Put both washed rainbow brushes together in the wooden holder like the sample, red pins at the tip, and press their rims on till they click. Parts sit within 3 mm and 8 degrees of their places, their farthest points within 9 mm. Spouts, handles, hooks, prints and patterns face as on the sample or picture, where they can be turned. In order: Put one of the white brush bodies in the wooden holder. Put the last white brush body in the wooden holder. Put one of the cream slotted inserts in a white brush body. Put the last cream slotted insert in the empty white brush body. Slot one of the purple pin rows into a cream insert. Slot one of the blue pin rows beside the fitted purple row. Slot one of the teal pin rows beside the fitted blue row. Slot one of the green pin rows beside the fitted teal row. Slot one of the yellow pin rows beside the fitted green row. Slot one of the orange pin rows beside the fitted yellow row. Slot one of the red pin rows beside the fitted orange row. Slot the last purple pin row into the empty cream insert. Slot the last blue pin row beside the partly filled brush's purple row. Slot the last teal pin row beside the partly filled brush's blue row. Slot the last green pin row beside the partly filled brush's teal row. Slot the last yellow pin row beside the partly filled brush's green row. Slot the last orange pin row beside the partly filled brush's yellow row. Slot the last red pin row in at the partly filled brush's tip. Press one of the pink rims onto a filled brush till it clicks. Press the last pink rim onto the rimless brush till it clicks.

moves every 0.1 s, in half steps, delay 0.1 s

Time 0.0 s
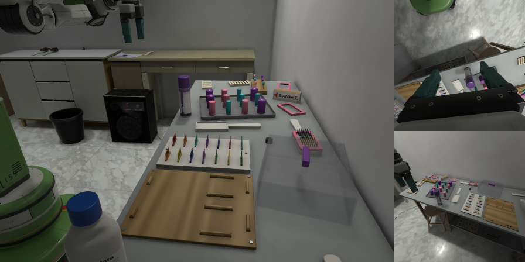C526 R435538532500600500529500596094e380513583

hold
R500514500e489496504
R500538500e480484507
R500566500e469478511
R498590499e467484510
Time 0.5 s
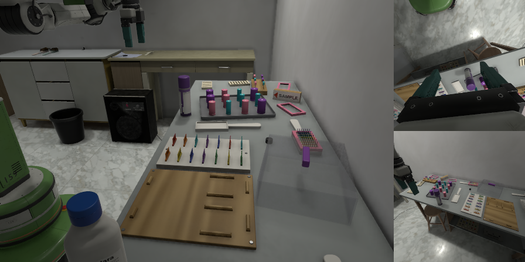C526 R435546532500600500529500596094e376511584

R498602499
R500610500e486550502
R500610500e488562499
R499608502e487562497
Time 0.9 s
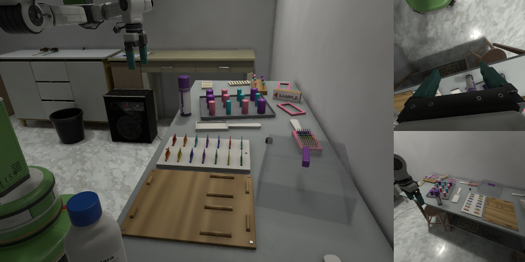C526 R435566532500600500529500596094e373515585

R498600499e488558496
R500586500e492548494
R500558500
hold
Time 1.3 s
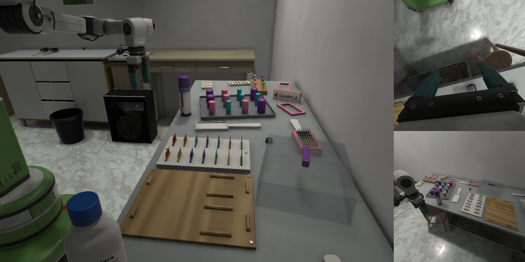C526 R435587532500600500529500596094e370529584

hold
R500498500
hold
hold
B503497501
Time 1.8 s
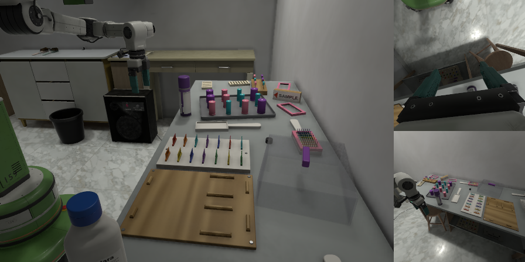C526 R435588532500600500529500596094e370529584

B507492501
B511487502
B515482503
B519477504
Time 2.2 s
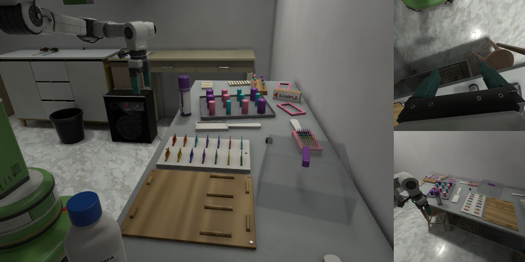C526 R437588528500600500528500596094e372529580

B523473505
B527468505
B530464506
B533461507
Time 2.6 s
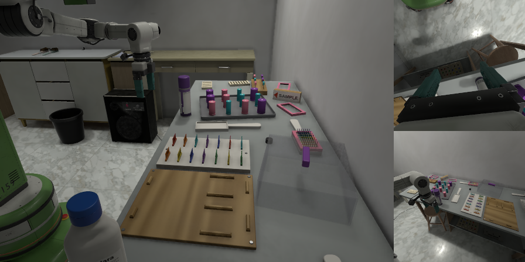C526 R444588515500600500527500596094e377529567

B536458507
B539455507
B541452508
B542450508
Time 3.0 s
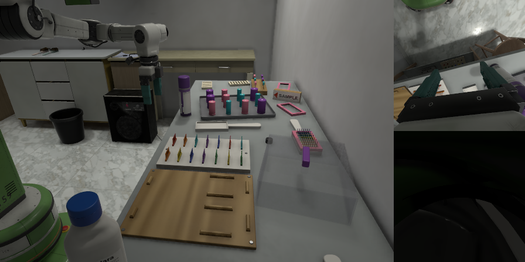C526 R454588496500600500525500597094e386529547

B543449508
B544449509
B544449509
B544448509
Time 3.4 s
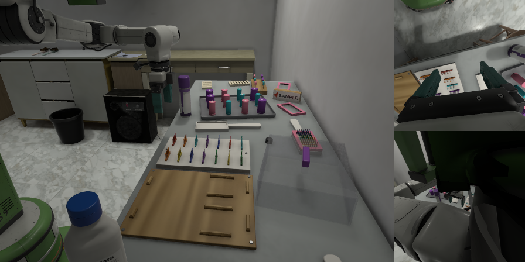C526 R468588471500600500522500598094e400529517

B544449508
B543450508
B541452508
B538454508
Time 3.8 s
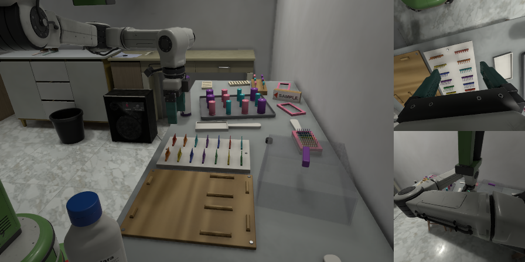C526 R480588451500600500520500598094e409529499

B536457507
B534460507
B531464506
B528468505
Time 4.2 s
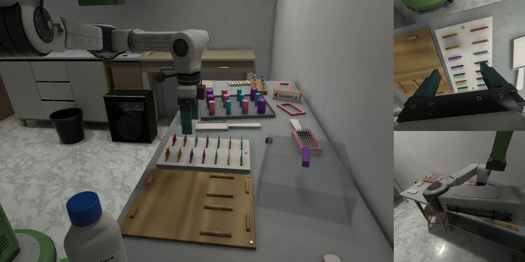C526 R491588434500600500517500598094e420529479

B524472505
B520476504
B516481503
B512486502
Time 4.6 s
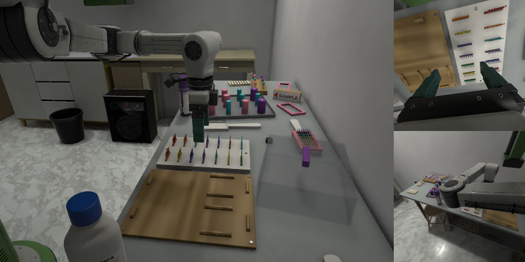C526 R498588422500600500516500599094e427529466

B507491502
hold
hold
hold
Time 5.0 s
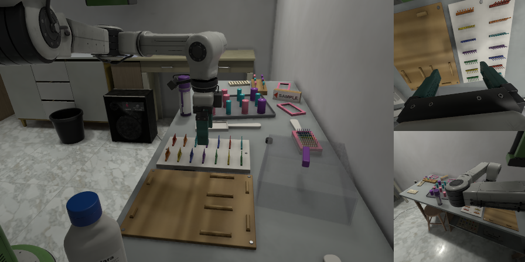C526 R500588420500600500516500599094e429529462

hold
E501501
E508516
E523544
E540578
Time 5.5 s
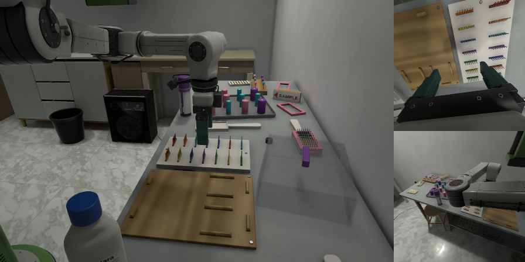C526 R500588420500600500516500599094e429529462

E555606
E564622
E564622
E555605
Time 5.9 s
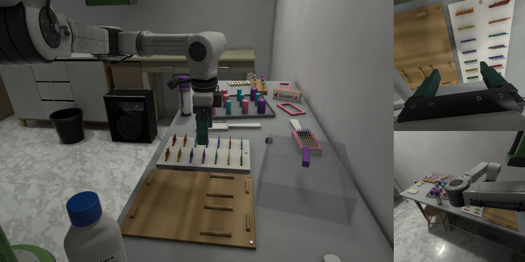C526 R500588420500600500516500599094e429529462

E538574
hold
hold
hold
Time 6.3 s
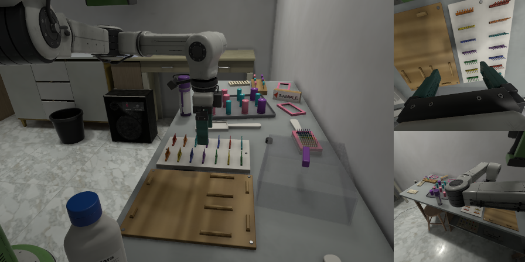C526 R500588420500600500516500599094e429529462

hold
hold
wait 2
R502502512500484500489
R508506527500466500500
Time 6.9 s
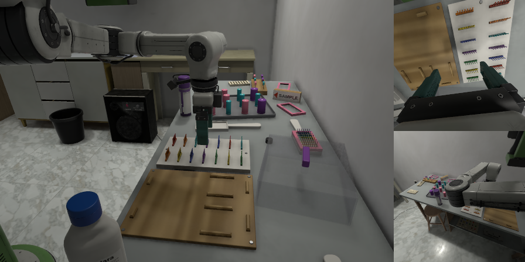C526 R500588420500600500516500599094e429529462

R511510541500448500500
R514512548500434500500
R516512554500428500500e490514497
R517512556500426500500e493510498
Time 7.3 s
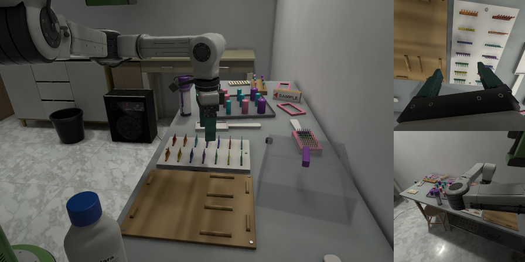C526 R502590428500600500480500598083e427532461

R515514556502426499500
R515514556502426499500
R515512556500426500500
R515512556500426500500e500514496
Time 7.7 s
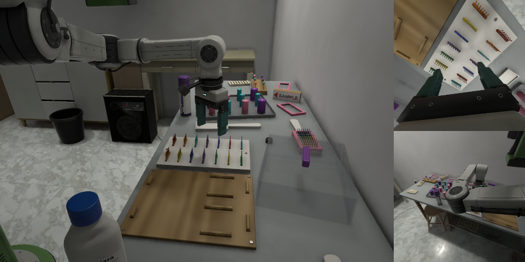C526 R506593440500600500431500573083e426535461

R517514556500426500500e505510496
R517514558502426499500e509510496
R517514556502426499500e507514495
R517512556500426500500e509514495
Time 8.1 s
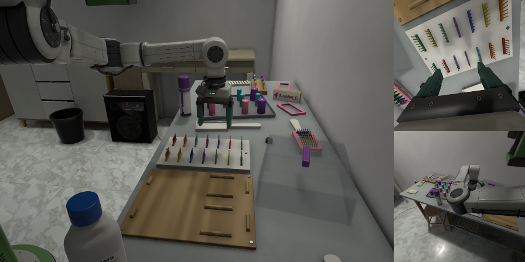C526 R509596452500600500403500525083e427538460

R517512556500426500500e515510494
R515514556502426499500e513510495
R515514556502426499500e518508496
R517514556500426500500e521510494
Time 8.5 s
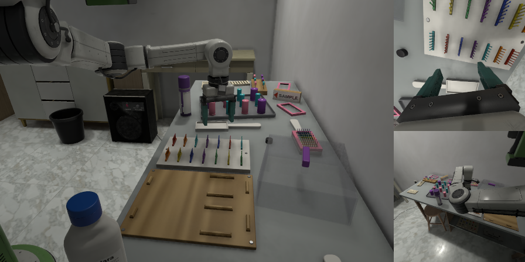C526 R513598464500600500404500470083e430541459

R517512556500426500500e526506495
R515514556502426499500e524502495
R515514556502426499500
R517514556502428499500
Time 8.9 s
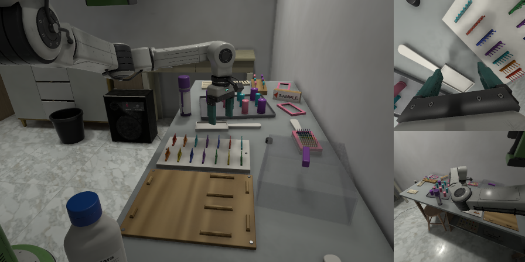C526 R516602476500600500435499424083e436542457

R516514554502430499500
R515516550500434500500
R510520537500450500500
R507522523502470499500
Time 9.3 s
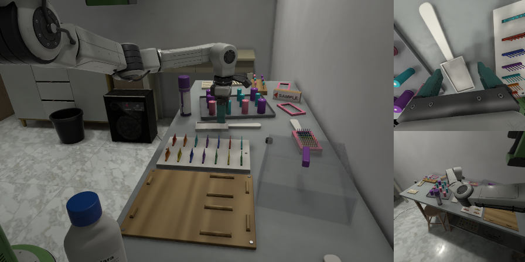C526 R520605488500600499481499402083e444542456

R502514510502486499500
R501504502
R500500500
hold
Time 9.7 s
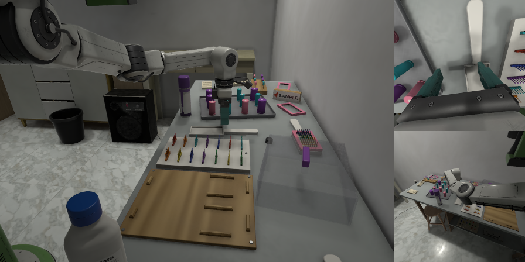C526 R520608491500600500496500400083e446543455

hold
R494498485500502500500e484500504
R488498468500504500500e472506506
R485498454500506500500e463514503
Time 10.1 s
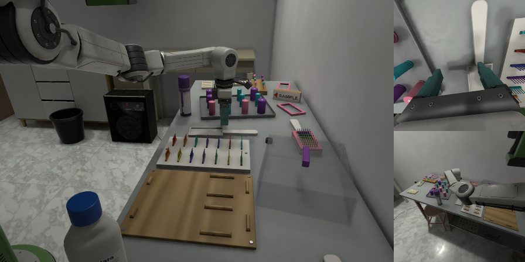C526 R520608489500600500495500400083e443544455

R482500447500506500500e462520501
R482500453500506500500e468516499
R487500466
R494500483
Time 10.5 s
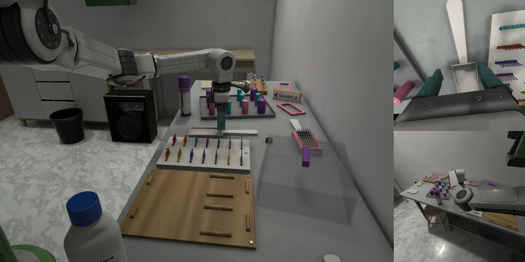C526 R516608480500600501491501400083e437547455

hold
hold
hold
R499512498
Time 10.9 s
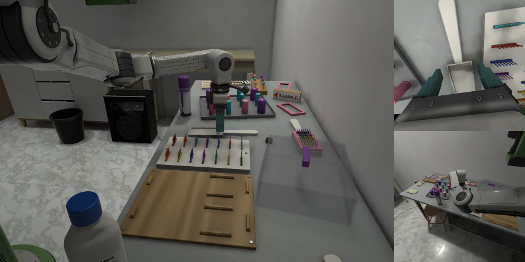C526 R516608478500600500490500400083e436547455

R499526498
R500534500
R501532502500500500480
R500524500
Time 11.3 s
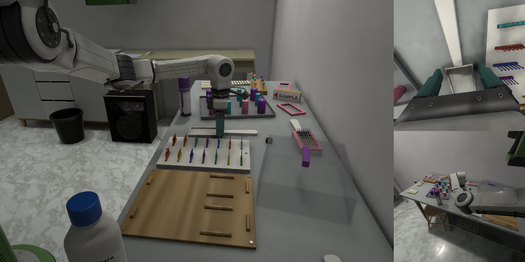C526 R516614478500600500490500400083e436550454

R499514498
hold
hold
hold
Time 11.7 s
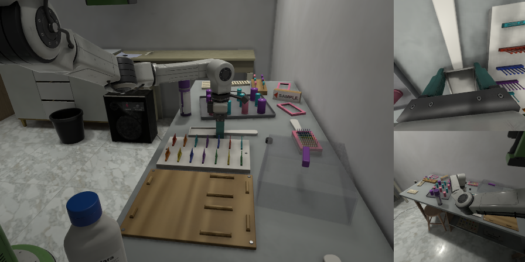C526 R516617477500600500490500400068e437551453

hold
R500498500500500500494
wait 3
R499478496500504500500
R498454490500512500500
R494438472500532500500e483472517
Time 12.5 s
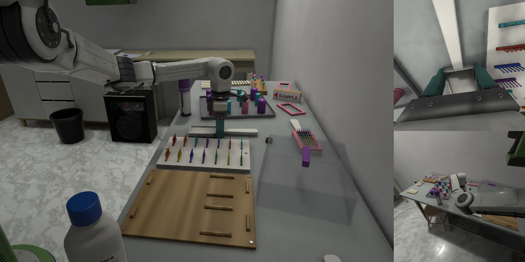C526 R516613477500600500488500401068e436551454

R489436453500554500500e475472518
R485454442500566500500e474482512
R486480439498570501500e479492506
R485496437498572501500e482498503
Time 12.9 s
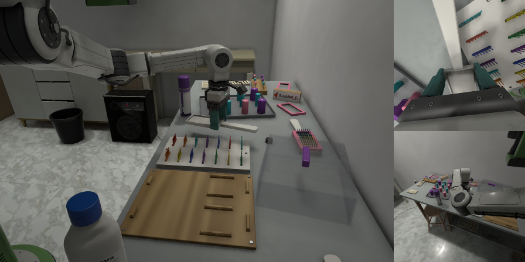C526 R513603467500600501450501413068e431546457

R485498437500572500500e484498502
R486498439500572500500e486496503
R486498439498570501500e490496502
R486500439498570501500e493494503
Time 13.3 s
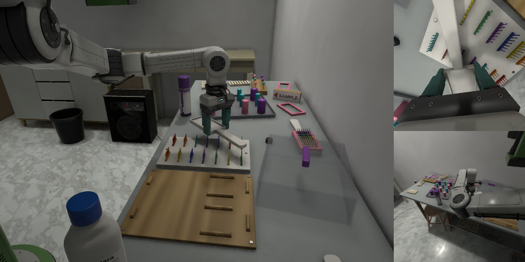C526 R510603454500600500413500451068e428545457

R486500439500570500500
R484500440500572500500
R486498439500572500500
R486498439500570500500e504486505
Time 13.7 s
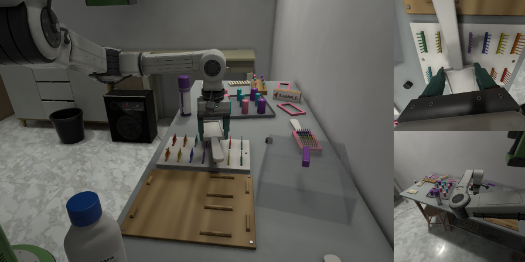C526 R507603439500600500400500509068e426544458

R486498439500570500500e507484506
R484498440501570502500e510486505
R486500439499570503500e514488503
R486498439498570501500e516486503
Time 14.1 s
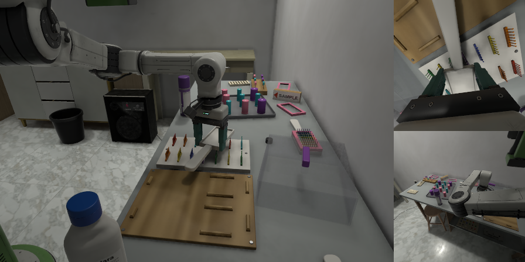C526 R504602428500600501415500552068e427542459

R486500439500572500500e516490503
R486500439500572500500e520488503
R486500439500570500500e526488501
R486502439500570500500e528490500
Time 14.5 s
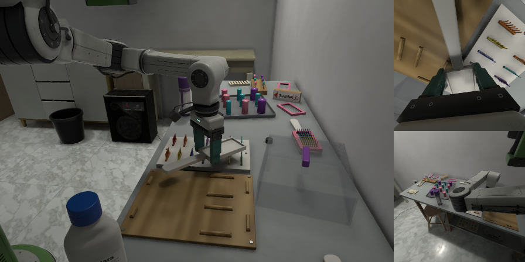C526 R501603415500600500454500589068e431539459

R486508441500570500500e532490499
R485516444498566501500e533494496
R487522449498558501500
R492526467500538500500
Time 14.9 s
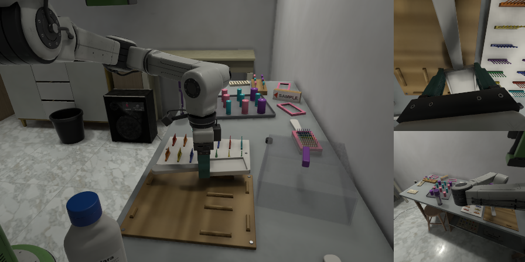C526 R498606401500600500507500600068e439537459

R496528482500520500500
R498518494
R499506498
hold
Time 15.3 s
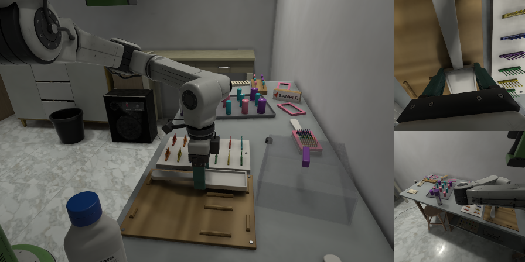C526 R497610399500600500516500599068e440539458

hold
R500508500499500496500
R500518500500500494500
R496516500
R492508501
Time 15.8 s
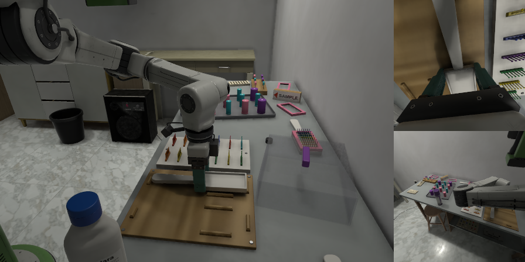C526 R497612399502600500516500599068e439540458

R494508502501500502500
R498510501500500506500
hold
R500502500
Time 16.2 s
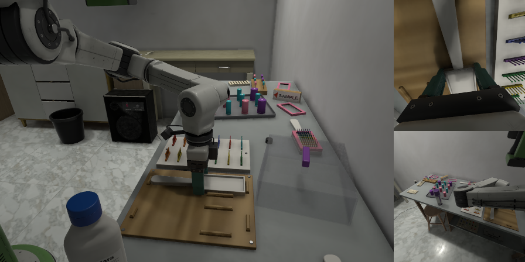C526 R496614399500600500516500599068e439541457

hold
hold
R500502500500500500510
R500502500500500500509
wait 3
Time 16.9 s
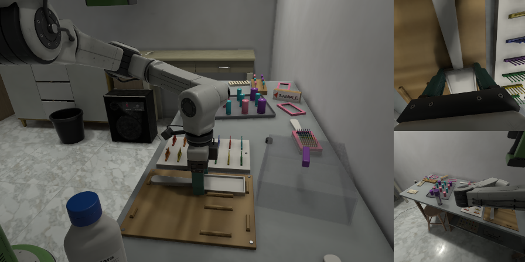C526 R496615399500600500516500599074e439541457

hold
hold
hold
R500482500
R501462497500500500506
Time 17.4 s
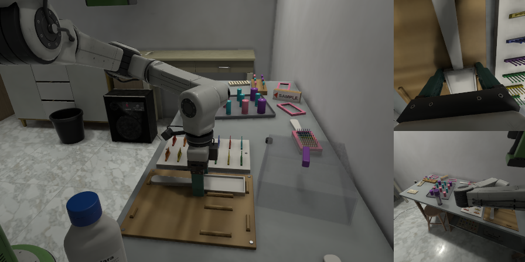C526 R496614399500600500516500599077e439541457

R508448488500506500500
R515442473500512500500
R529440453500520500500
R542444435500528500500e594470478
